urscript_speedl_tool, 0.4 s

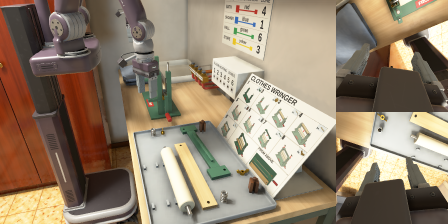R -90 340 802, -1 100 2, 69 2 -72, 59. L -197 243 1375, 1 100 0, -37 1 -93, 94. Base. Camera 592, -2 47 88, 100 3 0

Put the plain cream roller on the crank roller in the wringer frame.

speedl(in_tool([-0.120, 0.194, 0.080, 0.00, 0.02, -1.15]), a=5) # right
rq_move(96) # right
speedl(in_tool([0.001, 0.001, 0.000, 0.00, 0.00, 0.00]), a=5) # left
rq_move(0) # left
set_base([0.000, 0.000, 0.000])
